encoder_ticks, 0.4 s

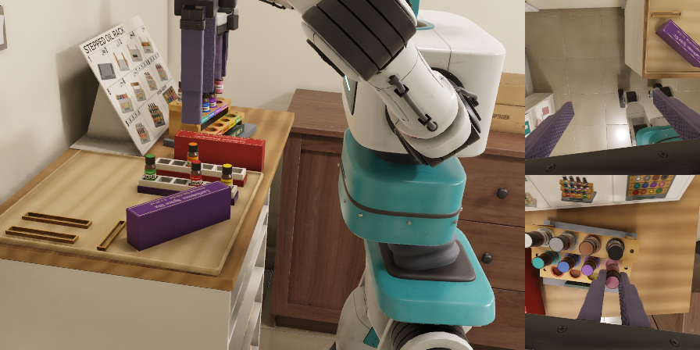R joints 97 76 -85 62 -94 101 5, 425 -630 164, 0 0 -100, -33 -95 0, 20. L joints 140 48 -102 101 -53 108 -125, 370 239 368, 0 0 -100, 0 -100 0, 128. Torso joints 380. Base. Camera 267 1065 631, 1 -91 -41, -100 -4 6
3148,2910,1081,2749,977,3196,2101,20,3638,2599,884,3195,1450,3282,627,128,380,0,0,2048

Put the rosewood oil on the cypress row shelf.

3126,2917,1077,2760,986,3171,2105,9,3638,2598,884,3195,1450,3282,628,128,380,0,0,2048
